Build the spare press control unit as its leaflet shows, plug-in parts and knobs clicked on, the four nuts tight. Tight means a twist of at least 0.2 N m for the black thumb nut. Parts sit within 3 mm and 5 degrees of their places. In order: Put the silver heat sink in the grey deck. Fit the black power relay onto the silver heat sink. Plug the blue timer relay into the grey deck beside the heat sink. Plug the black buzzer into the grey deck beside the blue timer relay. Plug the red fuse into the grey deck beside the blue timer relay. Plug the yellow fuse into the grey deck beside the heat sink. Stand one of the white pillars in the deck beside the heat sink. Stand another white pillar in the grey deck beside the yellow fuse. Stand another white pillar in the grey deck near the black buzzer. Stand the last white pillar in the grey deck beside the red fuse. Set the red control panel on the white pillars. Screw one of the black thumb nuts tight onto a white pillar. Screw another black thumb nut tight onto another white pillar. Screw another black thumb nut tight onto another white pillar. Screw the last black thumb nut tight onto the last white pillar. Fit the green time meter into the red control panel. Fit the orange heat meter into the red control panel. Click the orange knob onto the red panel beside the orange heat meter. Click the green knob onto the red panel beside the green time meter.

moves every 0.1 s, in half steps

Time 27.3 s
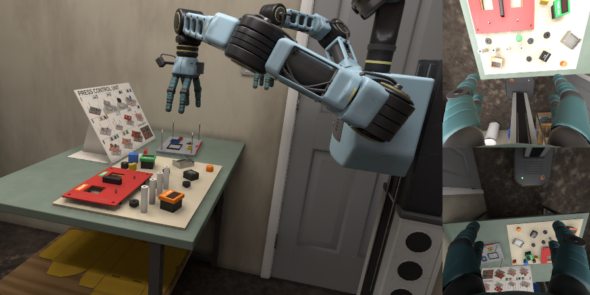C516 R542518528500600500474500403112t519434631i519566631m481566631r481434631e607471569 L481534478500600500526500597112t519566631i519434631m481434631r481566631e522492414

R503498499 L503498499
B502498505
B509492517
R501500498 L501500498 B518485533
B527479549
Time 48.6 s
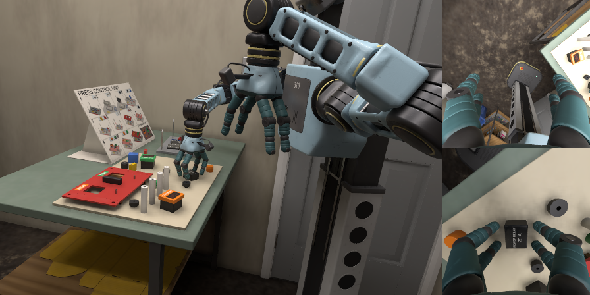C516 R487599513500600500435500424052t519466631i519534631m481534631r481466631e511535585 L525534400500600500440500580112t519566631i519434631m481434631r481566631e579510357

hold
Rt500512500i500488500m500488500r500512500
hold
Rt500505500i500495500m500495500r500505500
Rt500508498i500487497m500487497r500513497
Rt500516494i500476491m500476491r500524491
Rt500522491i500467485m500467485r500533485
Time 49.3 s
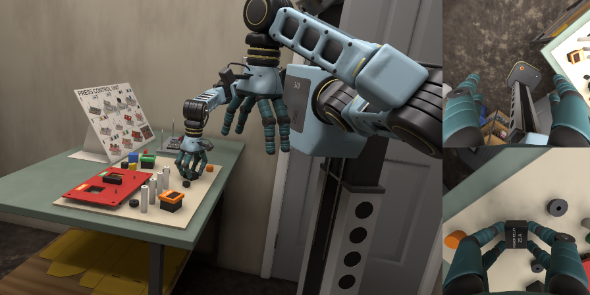C516 R487599513500600500435500424031t519477631i519524631m481524631r481477631e511535585 L525534400500600500440500580112t519566631i519434631m481434631r481566631e579510357

R502494501t500520493i500470487m500470487r500530487
R502484501t500518494m500471488
R502472501i500471488m500472488r500528488
R502466501t500517494i500472488r500527488
R502464501r500527489
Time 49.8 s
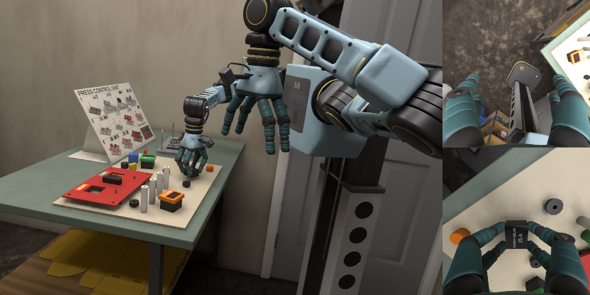C516 R487595513500600500435500424030t519478630i519524631m481523631r481477631e511533585 L525534400500600500440500580112t519566631i519434631m481434631r481566631e579510357

R501464503i500472489m500473489
R502470501
hold
R502492501
hold
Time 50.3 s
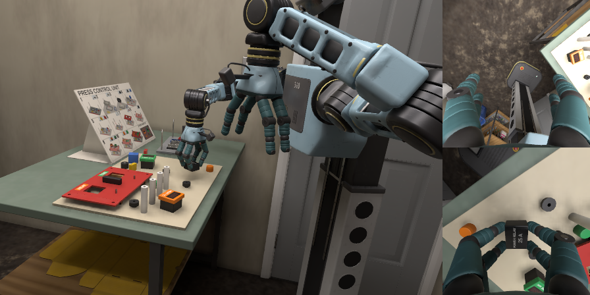C516 R487590513500600500435500424030t519478630i519524631m481523631r481477631e511532586 L525534400500600500440500580112t519566631i519434631m481434631r481566631e579510357

hold
hold
R498486512500514500500
R494472523500530500500
R489456539500554500500
R486446550500570500500
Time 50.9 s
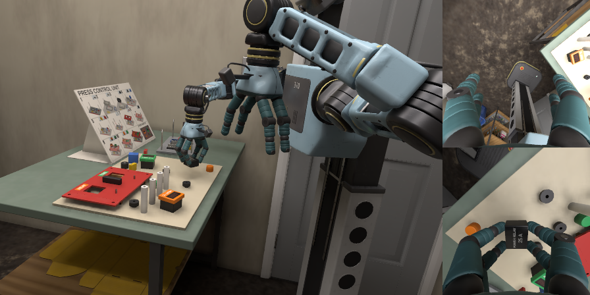C516 R486586516500600500425500434030t519478630i519524631m481523631r481477631e513530588 L525534400500600500440500580112t519566631i519434631m481434631r481566631e579510357

R482442559500580500500
R481442563500584500500
R481446565501586498500
R481450563501586498500
R483454564503586499500
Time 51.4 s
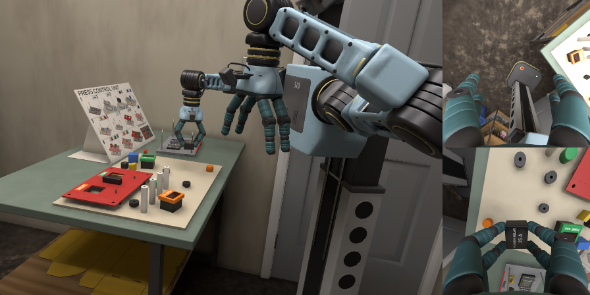C516 R482576527500600499401500484030t519478630i519524631m481523631r481477631e520525595 L525534401500600500440500580112t519566631i519434631m481434631r481566631e579510357

R481458563502586501500
R483464564502588501500
R481468563500588500500
R481474563501588498500
R481478565503586499500
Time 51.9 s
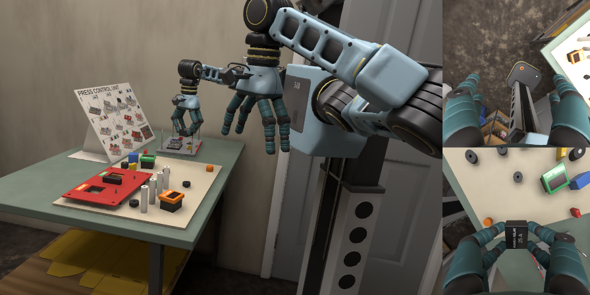C516 R477567542500600499415501552030t519478630i519524631m481523631r481477631e526522600 L525534401500600500440500580112t519566631i519434631m481434631r481566631e579510357

R481484563503586499500
R481488563502586501500
R483492564502586501500
R483494564502586501500
R483498564502586501500
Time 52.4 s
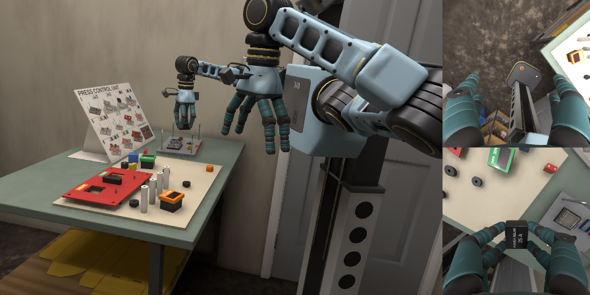C516 R473565556501600500463501593030t519478630i519524631m481523631r481477631e532520603 L525534401500600500440500580112t519566631i519434631m481434631r481566631e579510357

R481498563502586501500t500516495i500473489r500526489
R481500563502588501500
R481500563502588501500
R481502563503586499500
R481502563503586499500
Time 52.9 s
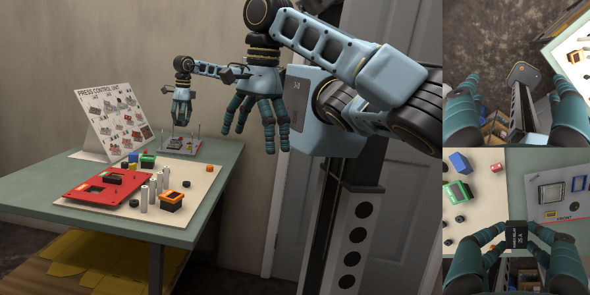C516 R468565570501600500526500596030t519478630i519524631m481523631r481477631e535520605 L525534401500600500440500580112t519566631i519434631m481434631r481566631e579510357

R482504561502586501500
R482504561502586501500
R484504562502586501500e503494503
R483504564502586501500e499494502
R481506563502586501500e497494501
